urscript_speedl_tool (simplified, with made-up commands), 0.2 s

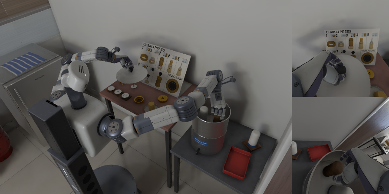R 344 916 883, 0 100 0, 7 0 -100, 38, tips 15 11 124, 15 83 125, 6 44 74, -10 41 66, -21 39 60. L -169 778 1216, 51 84 -19, -35 0 -94, 25, tips 15 -26 124, 20 -67 125, 4 -66 126, -13 -61 122, -28 -62 110. Base. Camera 1210, -6 65 76, 100 8 0

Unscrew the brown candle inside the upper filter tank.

right: speedl(in_tool([-0.002, -0.001, 0.052, 0.01, 0.01, 0.71]), a=5)
right: rq_move(155)
right: set_thumb([0.000, 0.000, 0.000])
right: set_index([0.000, 0.000, 0.000])
right: set_middle([0.000, 0.000, 0.000])
right: set_ring([0.000, 0.000, 0.000])
right: set_little([0.000, 0.000, 0.000])
left: speedl(in_tool([0.000, 0.000, 0.000, 0.00, 0.00, 0.00]), a=5)
left: rq_move(228)
left: set_thumb([0.000, 0.000, 0.000])
left: set_index([0.000, 0.000, 0.000])
left: set_middle([0.000, 0.000, 0.000])
left: set_ring([0.000, 0.000, 0.000])
left: set_little([0.000, 0.000, 0.000])
set_base([0.000, 0.000, 0.00])
